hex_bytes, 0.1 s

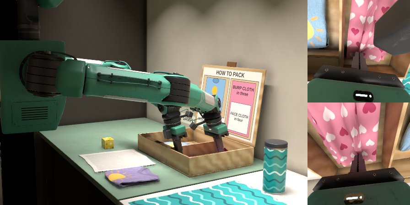R 281 454 1587, 25 97 7, -43 4 90, 2. L 106 450 1526, 22 98 -2, 42 -11 -90, 2. Base. Camera 493, 0 15 99, 100 0 0

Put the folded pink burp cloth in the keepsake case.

80C81E81681E8067F6FBE8007DC826800800800FAE800800800
